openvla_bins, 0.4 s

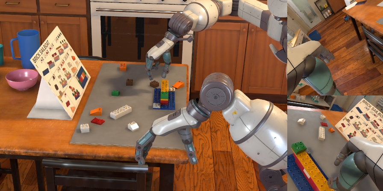R 62 -91 2090, -1 90 44, -92 16 -35, 23, tips 22 28 153, 22 89 155, 9 54 92. L 67 173 1294, -1 89 45, 100 4 -5, 119, tips 21 13 152, 30 -130 154, 6 -130 154. Base. Camera 969, 1 -89 -45

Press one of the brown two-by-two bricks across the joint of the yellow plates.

116 115 186 131 81 106 50 128 128 128 128 128 128 128 128 129 128 128 128 128 128 128 255 128 128 128 128 128 128 128 128 128 128 128 128
